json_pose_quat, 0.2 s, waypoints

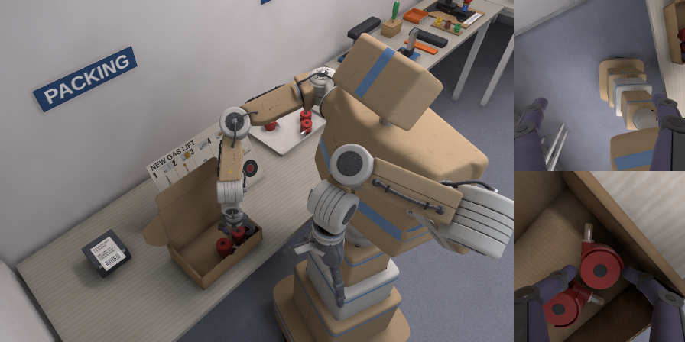R 373 -211 51, -8 -15 -98, -90 44 0, 57, tips 0 -37 146, 0 37 146. L 334 239 494, 0 0 -100, 0 -100 0, 126, tips 0 75 146, 0 -74 147. Base. Camera 602 569 1276, -25 -62 -74, -91 41 -4
{"right": {"position": [0.373, -0.211, 0.051], "rotation": [0.074, 0.527, -0.846, 0.045], "gripper": 0.057, "thumb": [0.000, -0.037, 0.146], "index": [0.000, 0.037, 0.146]}, "left": {"position": [0.334, 0.239, 0.494], "rotation": [0.000, -1.000, 0.000, 0.000], "gripper": 0.126, "thumb": [0.000, 0.075, 0.146], "index": [0.000, -0.074, 0.147]}, "base": [0.000, 0.000, 0.000]}

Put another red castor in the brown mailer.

{"right": {"gripper": 0.060, "thumb": [0.000, -0.039, 0.146], "index": [0.000, 0.038, 0.146]}, "left": {"rotation": [0.001, -1.000, 0.000, 0.000]}}
